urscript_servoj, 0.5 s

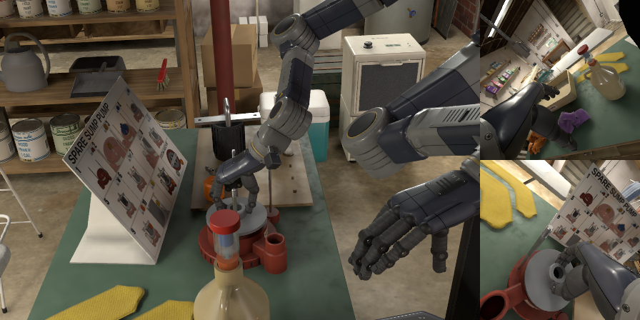R joints 16 56 -98 78 19 -76 96, 524 -36 97, 1 1 -100, 95 -30 1, 36, tips 15 21 124, 24 72 126, 6 71 125, -10 43 56, -22 42 51. L joints -3 51 79 120 0 -114 -81, 389 428 311, 26 8 -96, -96 1 -26, 96, tips 15 12 123, 21 -106 124, 4 -106 125, -13 -107 122, -28 -104 102. Torso joints 730. Base. Camera 670 916 789, -14 -85 -51, -98 19 -5
servoj([0.2817, 0.9741, -1.7191, 1.3652, 0.3239, -1.3331, 1.6762]) # right
rq_move(159) # right
set_thumb([0.015, 0.021, 0.124]) # right
set_index([0.024, 0.072, 0.126]) # right
set_middle([0.006, 0.071, 0.125]) # right
set_ring([-0.010, 0.043, 0.056]) # right
set_little([-0.022, 0.042, 0.051]) # right
servoj([-0.0565, 0.8941, 1.3810, 2.1024, 0.0014, -1.9972, -1.4072]) # left
rq_move(0) # left
set_thumb([0.015, 0.012, 0.123]) # left
set_index([0.021, -0.106, 0.124]) # left
set_middle([0.004, -0.106, 0.125]) # left
set_ring([-0.013, -0.107, 0.122]) # left
set_little([-0.028, -0.104, 0.102]) # left
set_torso([0.730])
set_base([0.000, 0.000, 0.0000])

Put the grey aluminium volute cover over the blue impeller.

servoj([0.2822, 0.9518, -1.7275, 1.3429, 0.3004, -1.3076, 1.6860]) # right
rq_move(199) # right
set_thumb([0.016, 0.042, 0.118]) # right
set_index([0.023, 0.061, 0.123]) # right
set_middle([0.006, 0.061, 0.122]) # right
set_ring([-0.011, 0.042, 0.056]) # right
set_little([-0.021, 0.042, 0.051]) # right
set_base([0.000, 0.000, 0.0001])
